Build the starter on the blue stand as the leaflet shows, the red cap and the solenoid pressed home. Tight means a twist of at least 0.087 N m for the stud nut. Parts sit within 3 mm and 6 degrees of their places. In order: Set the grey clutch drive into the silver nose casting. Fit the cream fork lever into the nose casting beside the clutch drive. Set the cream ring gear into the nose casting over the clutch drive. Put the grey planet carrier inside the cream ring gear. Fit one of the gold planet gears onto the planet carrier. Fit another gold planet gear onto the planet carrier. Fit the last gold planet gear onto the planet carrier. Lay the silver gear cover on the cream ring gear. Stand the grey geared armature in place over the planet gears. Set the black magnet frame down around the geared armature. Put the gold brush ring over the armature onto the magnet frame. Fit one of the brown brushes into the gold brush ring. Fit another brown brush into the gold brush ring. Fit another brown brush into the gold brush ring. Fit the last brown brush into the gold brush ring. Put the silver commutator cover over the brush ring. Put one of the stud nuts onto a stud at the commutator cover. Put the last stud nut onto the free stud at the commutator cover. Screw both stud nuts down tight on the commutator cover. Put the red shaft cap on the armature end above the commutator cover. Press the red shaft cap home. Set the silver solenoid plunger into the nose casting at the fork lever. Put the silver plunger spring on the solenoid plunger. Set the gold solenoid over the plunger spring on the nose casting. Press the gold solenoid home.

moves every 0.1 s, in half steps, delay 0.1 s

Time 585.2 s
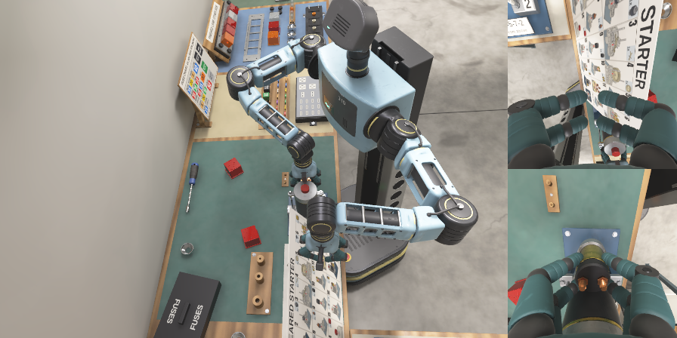C552 R501801452502600500600498494022t519481629i519519630m481517629r481484629e455727511 L507759365500600500402500519011t519514609i519486609m481487609r481513609e581721365

R500520504i503450450m503453458r503547460
R502522505t499536476i500450455m500452455r500548455
R502526505
R502528505
R502530505
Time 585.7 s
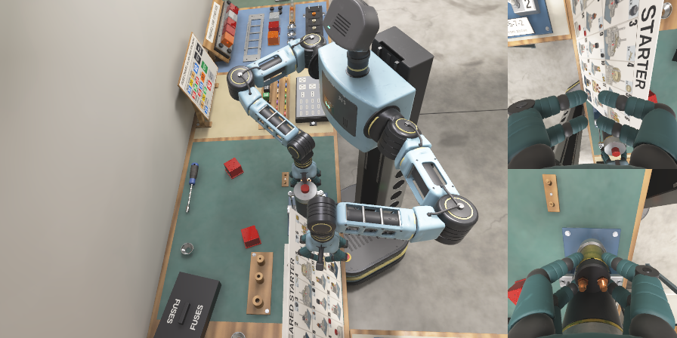C552 R501801452502600500600498494022t520481628i519520630m481516629r481484629e455727511 L507759365500600500402500519011t519514609i519486609m481487609r481513609e581721365

hold
R502528505
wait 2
R502522505
R502518505
R502512505
R502506505
R502502505
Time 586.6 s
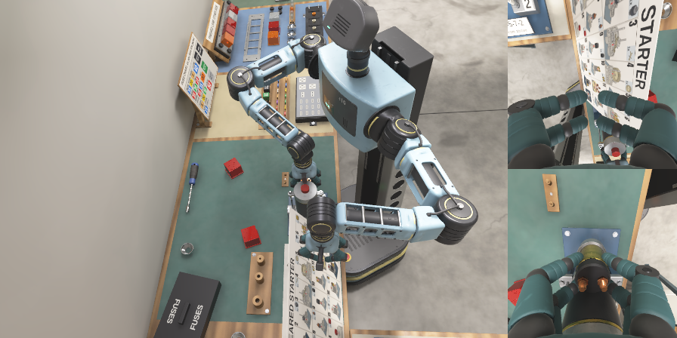C552 R501801452503600500600498495022t520481628i519520629m481516629r481484629e455727511 L507759365500600500402500519011t519514609i519486609m481487609r481513609e581721365

R502500505
R502498505
hold
hold
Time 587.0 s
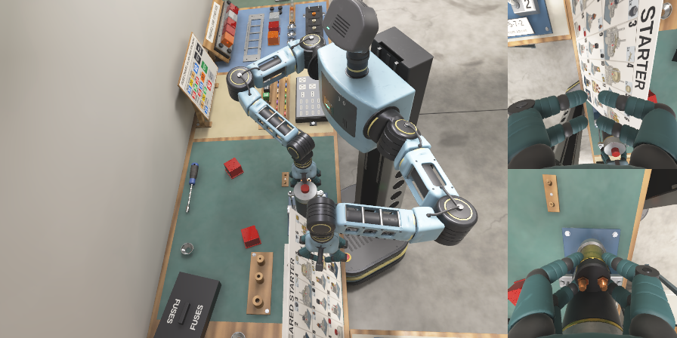C552 R501801452503600501600497494022t520481628i519520630m481516629r481484629e455727511 L506759365500600500402500519011t519514609i519486609m481487609r481513609e581722365

R502498505
hold
hold
R502496505
hold
hold
hold
R502494505
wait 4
R503496503500500500500
hold
hold
hold
R501496503
hold
hold
hold
R501498503t499526486i500459473m500462473r500538473
Rt500508497i500486495m500487495r500513495
Rt500499500i500501500m500501500r500499500
Rt499497500i500503500m500503500r500497500
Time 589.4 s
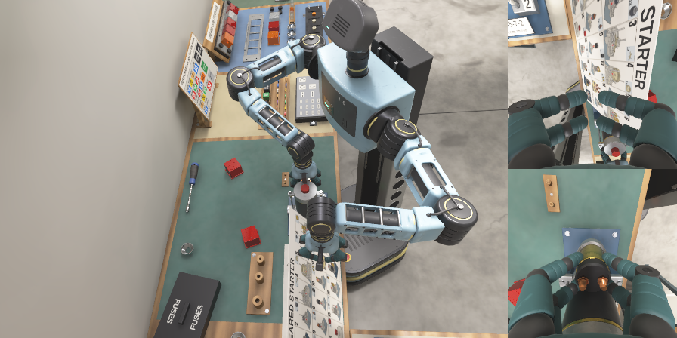C552 R501801451503600501600497495023t520481628i519520630m481517629r481483629e456727511 L507759365500600500402500519011t519514609i519486609m481487609r481513609e581721365

Rt499496500i500504500m500504500r500496500
hold
hold
hold
